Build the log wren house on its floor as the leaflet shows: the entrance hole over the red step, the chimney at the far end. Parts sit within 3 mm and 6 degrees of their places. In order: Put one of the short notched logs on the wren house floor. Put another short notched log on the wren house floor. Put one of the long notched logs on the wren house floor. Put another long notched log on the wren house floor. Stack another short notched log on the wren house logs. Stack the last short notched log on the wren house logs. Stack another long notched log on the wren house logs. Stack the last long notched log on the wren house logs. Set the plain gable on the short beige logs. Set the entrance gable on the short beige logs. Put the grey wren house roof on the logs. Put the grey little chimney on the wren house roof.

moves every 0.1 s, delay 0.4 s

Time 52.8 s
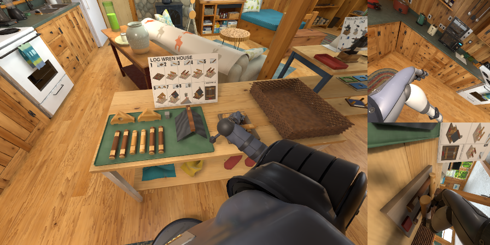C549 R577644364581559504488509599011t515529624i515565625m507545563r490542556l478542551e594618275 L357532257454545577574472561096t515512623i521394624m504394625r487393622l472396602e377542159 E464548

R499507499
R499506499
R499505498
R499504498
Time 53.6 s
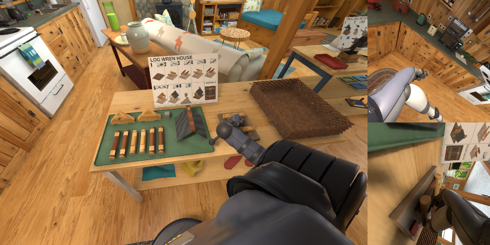C549 R577650364581559505488509599011t515529624i515565625m507545563r490542556l478542551e593620273 L357532257454545577574472561096t515512623i521394624m504394625r487393622l472396602e377542159 E464548

hold
Rt501512497i502489497
R500501498500500500500t500504499i500496499
Rt500499500i500501500
Rt500498500i500502500
Rt500497500i500503500
R499499498t500497500i500503500
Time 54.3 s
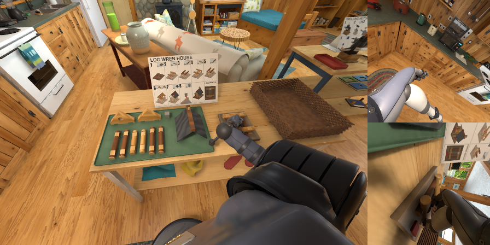C549 R577650364581559505488508599011t515529624i515565625m507545563r490542556l478542551e593620273 L357532257454545577574472561096t515512623i521394624m504394625r487393622l472396602e377542159 E464548

R497489499499499500500m500500501r500500501
R493478500499496499500m500499505r500498503l500499501
R486469503497491499500t500499500i500501500m500499506r500498506l501498505
R479467505495486500500m499500506r500499504l500499504
R474470506494484500500m499500506r500500503l500499503e504486530
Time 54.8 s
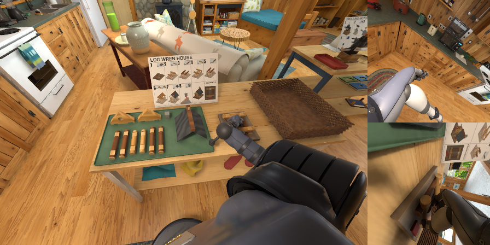C549 R577650363581559504488509599017t515525624i515569625m507545563r490542556l478542551e593620273 L357532257454545577574472561096t515512623i521394624m504394625r487393622l472396602e377542159 E464548

R471475505493483500500m500500502r500500502l500500502
R470479504493482501500m500500502
R470482504494482502500m500500502r500500502l501500502
R469484503495482502500r500500502
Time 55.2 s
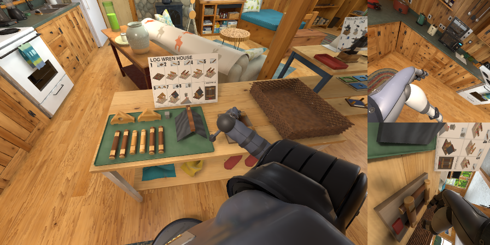C549 R571637366579559514473514595018t515524624i515570625m506544569r490540561l478540555e595617278 L357532257454545577574472561096t515512623i521394624m504394625r487393622l472396602e377542159 E464548

R467486502495482503500m500500502r500500502l500500502
R466488502495482503500r500500502l500500502
R466489501495482504500
R465490500495482505500
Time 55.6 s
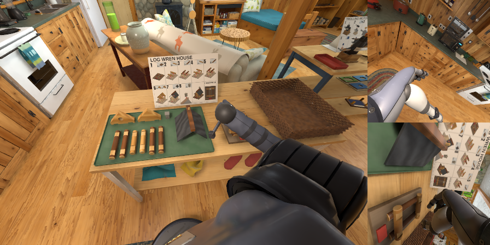C549 R558628369573563528449522583018t515524624i515571625m506543573r490540564l478540557e596612287 L357533257454545577574472561096t515512623i521394624m504394625r487393622l472396602e377542159 E464548

R463491498495482505500
R461492497496482505500
R460493496497482506500
R459495495498482507500
